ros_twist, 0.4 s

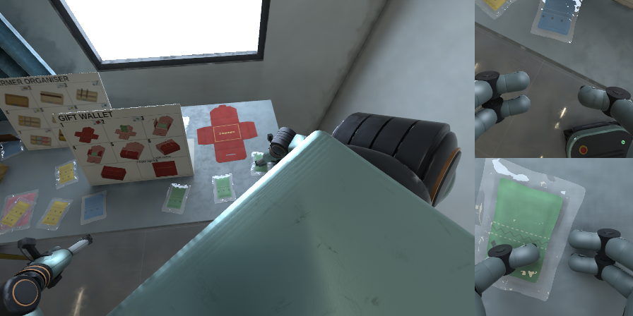R 315 -427 788, 19 -9 -98, -45 -89 0, 24, tips 0 -21 130, 12 20 130, -12 20 130. L 468 253 934, 56 -12 -82, -21 -98 0, 40, tips 0 29 130, 12 -28 131, -12 -28 131. Base. Camera 101 -46 1548, 37 -34 -87, -68 -74 0

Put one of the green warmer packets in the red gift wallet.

right_twist: {linear: {x: -0.001, y: 0.000, z: -0.008}, angular: {x: 0.00, y: 0.00, z: 0.00}}
right_gripper: {position: 0.024}
right_thumb: {thumb_x: 0.000, thumb_y: 0.000, thumb_z: 0.000}
right_index: {index_x: 0.000, index_y: 0.000, index_z: 0.000}
right_middle: {middle_x: 0.000, middle_y: 0.000, middle_z: 0.000}
left_twist: {linear: {x: 0.000, y: 0.000, z: 0.000}, angular: {x: 0.00, y: 0.00, z: 0.00}}
left_gripper: {position: 0.040}
left_thumb: {thumb_x: 0.000, thumb_y: 0.000, thumb_z: 0.000}
left_index: {index_x: 0.000, index_y: 0.000, index_z: 0.000}
left_middle: {middle_x: 0.000, middle_y: 0.000, middle_z: 0.000}
cmd_vel: {linear: {x: 0.000, y: 0.000}, angular: {z: 0.000}}
